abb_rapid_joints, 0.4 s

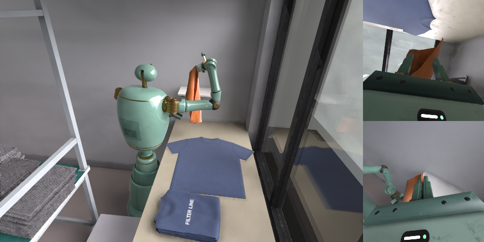R joints 84 53 1 110 146 -120 -148, 379 -285 1456, 60 74 -30, 80 -51 32, 3. L joints 69 20 -97 118 23 -35 60, 343 -153 1003, 21 -90 -38, 97 23 0, 50. Torso joints 363. Base. Camera -1191 -948 1877, 79 40 -47, 46 -89 1
T_ROB_R: MoveAbsJ [84.5,53.0,1.3,110.0,145.8,-119.7,-148.1], vmax, fine, tool0;
T_ROB_R: g_MoveTo 2.7;
T_ROB_L: MoveAbsJ [69.2,20.2,-96.9,118.4,23.4,-35.3,60.1], vmax, fine, tool0;
T_ROB_L: g_MoveTo 49.7;
Set_torso [363.4];
Set_base [0.0,0.0,0.0];

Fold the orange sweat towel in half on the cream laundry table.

T_ROB_R: MoveAbsJ [84.5,53.0,1.3,109.9,145.9,-119.7,-148.1], vmax, fine, tool0;
T_ROB_R: g_MoveTo 0.0;
Set_base [-0.1,-0.1,0.0];
